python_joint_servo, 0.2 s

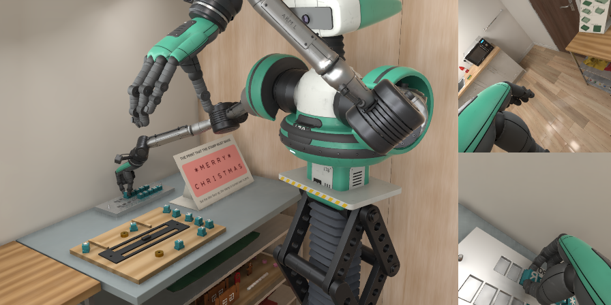R joints -5 62 6 46 43 -41 43, 285 -804 43, 0 0 -100, 32 -95 0, 6, tips 16 31 124, 16 59 126, 7 45 63, -10 43 56, -22 42 51. L joints 98 38 -50 75 62 -103 26, 562 248 575, 0 0 -100, -100 0 0, 96, tips 15 12 123, 21 -106 124, 4 -106 125, -13 -107 122, -28 -104 102. Torso joints 422. Base. Camera 875 902 728, -51 -81 -29, -84 54 -3
right.servo_j([-0.081, 1.081, 0.111, 0.811, 0.750, -0.718, 0.757])
right.gripper.move(0.006)
right.move_thumb(0.016, 0.031, 0.124)
right.move_index(0.016, 0.059, 0.126)
right.move_middle(0.007, 0.045, 0.063)
right.move_ring(-0.010, 0.043, 0.056)
right.move_little(-0.022, 0.042, 0.051)
left.servo_j([1.718, 0.657, -0.879, 1.303, 1.087, -1.793, 0.456])
left.gripper.move(0.096)
left.move_thumb(0.015, 0.012, 0.123)
left.move_index(0.021, -0.106, 0.124)
left.move_middle(0.004, -0.106, 0.125)
left.move_ring(-0.013, -0.107, 0.122)
left.move_little(-0.028, -0.104, 0.102)
torso.move(0.422)
base.move(0.000, 0.000, 0.000)

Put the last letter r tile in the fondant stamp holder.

right.servo_j([-0.063, 1.073, 0.099, 0.797, 0.740, -0.711, 0.756])
right.gripper.move(0.000)
right.move_thumb(0.017, 0.048, 0.119)
right.move_index(0.019, 0.042, 0.119)
right.move_ring(-0.010, 0.042, 0.057)
right.move_little(-0.021, 0.042, 0.051)
left.servo_j([1.718, 0.656, -0.880, 1.302, 1.087, -1.792, 0.455])
